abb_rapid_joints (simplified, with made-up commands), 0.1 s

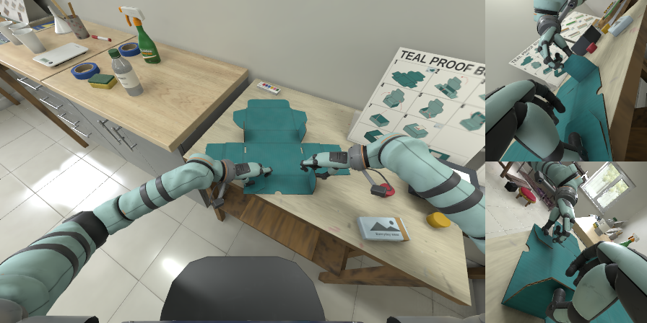R joints 18 62 -15 121 111 -66 -20, 401 -200 55, 8 24 -97, 31 92 25, 12, tips 15 22 90, 14 58 91, 5 36 62. L joints 37 32 -49 113 65 -47 3, 401 -55 16, 14 -43 -89, -27 85 -45, 21, tips 14 -17 90, 14 -63 92, 5 -37 62. Torso joints 231. Base. Head 0 48. Camera 139 0 504, 56 0 -83, 0 -100 0
T_ROB_R: MoveAbsJ [18.2,62.2,-15.4,120.8,111.2,-66.0,-19.7], v10, fine, tool0;
T_ROB_R: g_MoveTo 12.3;
T_ROB_R: Set_thumb [15.3,22.5,89.9];
T_ROB_R: Set_index [14.4,58.4,91.3];
T_ROB_R: Set_middle [5.1,36.4,62.3];
T_ROB_L: MoveAbsJ [37.4,31.8,-48.5,113.3,64.6,-46.6,2.7], v10, fine, tool0;
T_ROB_L: g_MoveTo 20.5;
T_ROB_L: Set_thumb [14.5,-16.6,89.9];
T_ROB_L: Set_index [13.9,-62.9,91.6];
T_ROB_L: Set_middle [5.2,-36.6,62.2];
Set_torso [231.0];
Set_base [0.0,0.0,0.0];
Set_head [0.1,47.9];

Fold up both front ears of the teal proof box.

T_ROB_R: MoveAbsJ [16.6,57.4,-14.2,121.1,109.9,-64.0,-22.1], v200, fine, tool0;
T_ROB_R: g_MoveTo 18.6;
T_ROB_R: Set_thumb [13.3,15.5,91.9];
T_ROB_R: Set_index [13.4,62.4,91.3];
T_ROB_R: Set_middle [5.1,36.4,62.2];
T_ROB_L: MoveAbsJ [36.4,31.5,-48.9,112.2,64.7,-43.8,-0.2], v50, fine, tool0;
T_ROB_L: g_MoveTo 24.6;
T_ROB_L: Set_thumb [16.4,-12.6,91.0];
T_ROB_L: Set_index [14.0,-62.9,91.5];
T_ROB_L: Set_middle [5.2,-36.6,62.3];
Set_torso [229.1];
Set_base [0.0,-0.1,0.0];
